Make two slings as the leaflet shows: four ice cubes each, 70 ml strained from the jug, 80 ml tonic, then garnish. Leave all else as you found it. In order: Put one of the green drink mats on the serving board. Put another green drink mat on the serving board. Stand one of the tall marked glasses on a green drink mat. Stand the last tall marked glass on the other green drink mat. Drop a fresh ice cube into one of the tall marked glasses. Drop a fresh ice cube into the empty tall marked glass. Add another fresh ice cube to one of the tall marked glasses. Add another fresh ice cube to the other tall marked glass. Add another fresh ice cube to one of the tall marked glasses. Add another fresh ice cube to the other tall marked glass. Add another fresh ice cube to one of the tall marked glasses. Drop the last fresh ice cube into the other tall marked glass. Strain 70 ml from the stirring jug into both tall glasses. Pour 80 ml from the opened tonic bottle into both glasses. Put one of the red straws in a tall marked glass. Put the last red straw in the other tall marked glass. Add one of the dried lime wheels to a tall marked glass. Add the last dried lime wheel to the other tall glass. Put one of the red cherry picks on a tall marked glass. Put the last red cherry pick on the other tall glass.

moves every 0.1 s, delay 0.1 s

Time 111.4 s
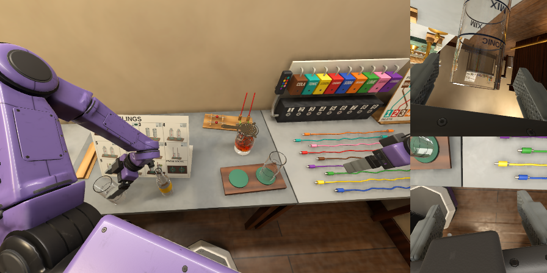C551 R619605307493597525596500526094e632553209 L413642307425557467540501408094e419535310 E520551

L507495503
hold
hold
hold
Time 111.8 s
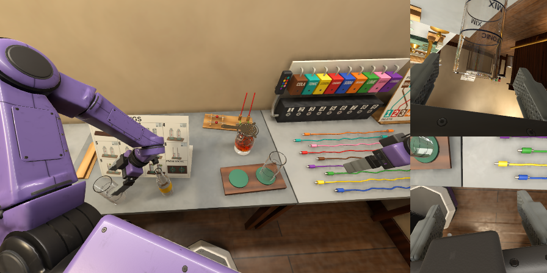C551 R619605307493597525596500526094e632553209 L415640308425557467540500408094e420534310 E520551

L496503499
L492506497
L484513493
L478518490499500499500
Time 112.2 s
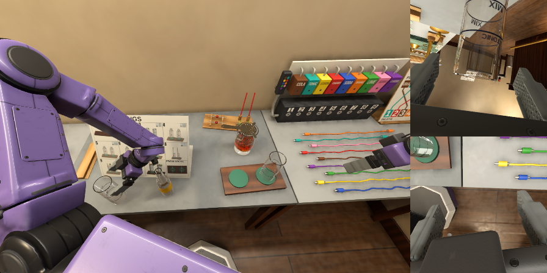C551 R619605307493597525596500526094e632553209 L414641307425557467540500408094e420535310 E520551

L475520489
L477518490
L484513493
L490508495
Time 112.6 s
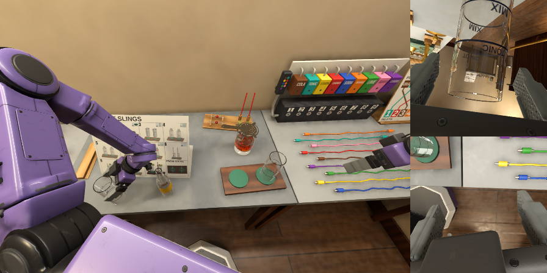C551 R619605307493597525596500526094e632553209 L407647304425557467540499408094e416538311 E520551

hold
hold
hold
L500500500500500500460
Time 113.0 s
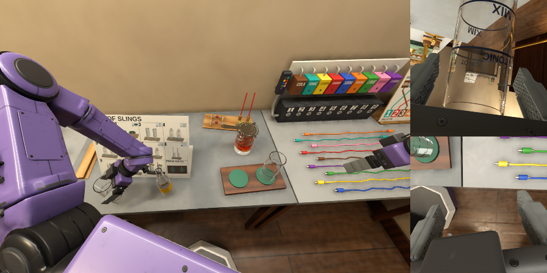C551 R619605307493597525596500526094e632553209 L404649303425557467540499408094e415540311 E520551

L500500500500500500460
L500500500500500500460
L500500500500500500460
L500500500500500500490
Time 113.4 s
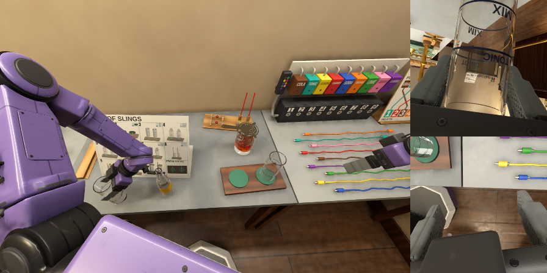C551 R619605307493597525596500526094e632553209 L404649303425557467540499408068e415540311 E520551

L500500500500500500490
L500500500501500500490
hold
hold
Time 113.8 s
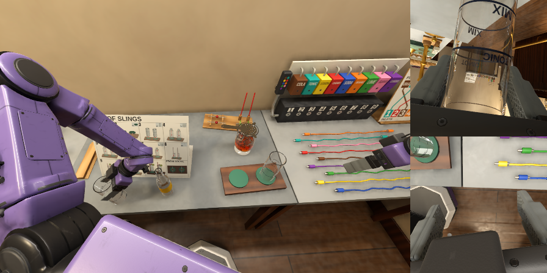C551 R619605307493597525596500526094e632553209 L404649303425557467540499408068e415540311 E520551

hold
hold
hold
L500496500
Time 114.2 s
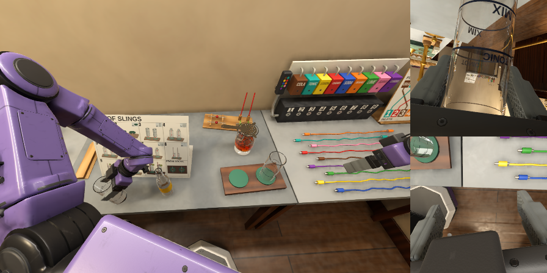C551 R619605307493597525596500526094e632553209 L404649303425558467540499408068e415540311 E520551

L501489501
L506475504
L514461509
L524447514
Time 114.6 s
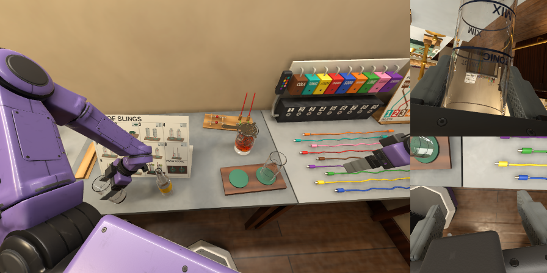C551 R619605307493597525596500526094e632553209 L405646303425558467540500408068e415537309 E520551

L532439519
L536435522
L537434523
L537434523500500501500
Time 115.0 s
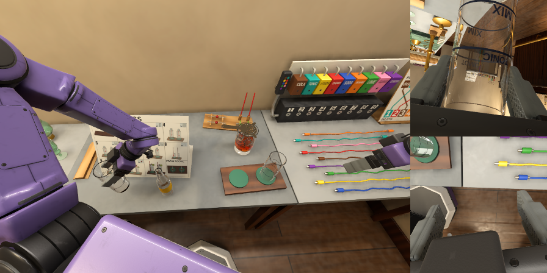C551 R619605307493597525596500526094e632553209 L414627309426558467540500408068e419523301 E520551

L538436522500502501500
L539444520500507501500
L541453517500513501500
L543466514500521501500
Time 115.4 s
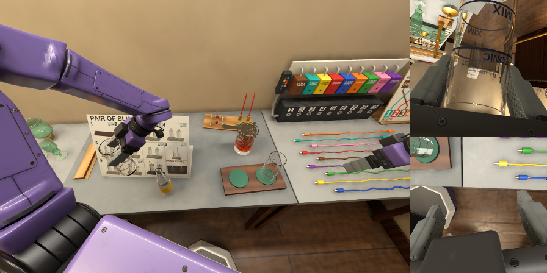C551 R619605307493597525596500526094e632553209 L427605317424558469538500407068e428512292 E520551

L545476511500528501500
L547485509500534500500
L548489507500537500500
L550491507500539500500
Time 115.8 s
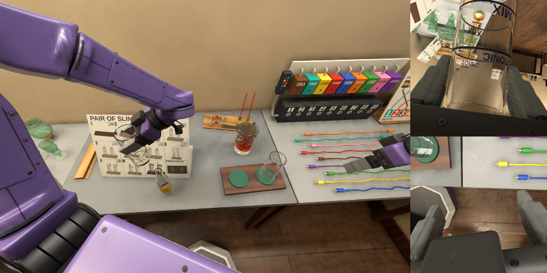C551 R619605307493597525596500526094e632553209 L444595322418557497503500400068e440507286 E520551

L551492507500539500500
L552492507500539500500e506498497
L552493506500539500500e497503507
L553493506500540500500e492507514
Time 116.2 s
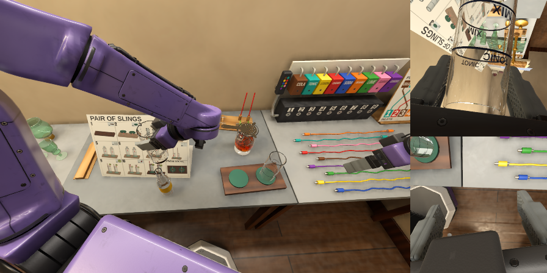C551 R619605307493597525596500526094e632553209 L459592324423557530464500407068e443505283 E520551

L554494507500540500500e494507514
L555497509500540499500
L555499511499539499500
L556503512499539500500
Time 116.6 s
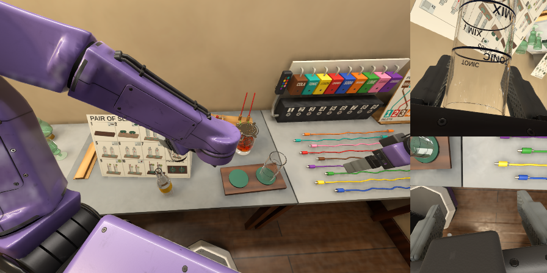C551 R619605307493597525596500526094e632553209 L478590326445557561425500433068e442507287 E520551

L556505514500540500500
L556507514500540500500
L556507514500540500500
L556508513499540500500
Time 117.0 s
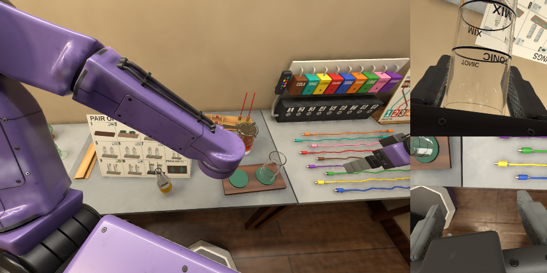C551 R619605307493597525596500526094e632553209 L496592331478557579404499474068e442509290 E520551

L557508512500540499500
L557508511500540499500
L555509509500539499500
L551515506500536500500
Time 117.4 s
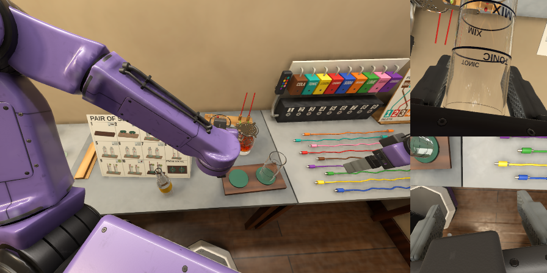C551 R619605307493597525596500526094e632553209 L516595335516557581402500520068e440513296 E520551

L545524501500530500500
L537538494499522500500
L529552488499515500500
L522564483
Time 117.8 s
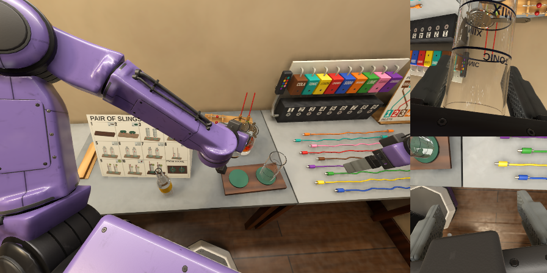C551 R619605307493597525596500526094e632553209 L534604336545557569417499555068e445522306 E520551

L518570479
L515571479
L512568481
L508557486
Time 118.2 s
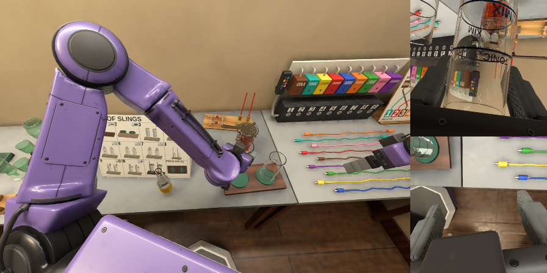C551 R619605307493597525596500526094e632553209 L540627330548557566419499559068e464535313 E520551

L504544491
L500528496e514523506
L499517498500500500520
hold
